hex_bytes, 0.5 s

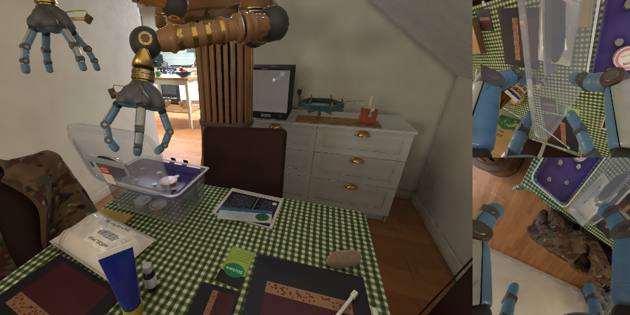R -584 50 850, 3 100 -7, -50 -4 -87, 195, tips 0 -110 179, 109 0 179, 0 109 179, -109 0 179. L -280 248 606, -13 93 -33, -40 25 88, 88, tips 0 53 178, 54 0 179, 0 -54 179, -54 0 178. Camera 572, -1 42 91, 100 1 0

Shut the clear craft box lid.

7FC7FF8008008008010008008008008008008008008008008008008004C7B405918B18BE7FD6EC8008978008857FD80180476E80176E800801
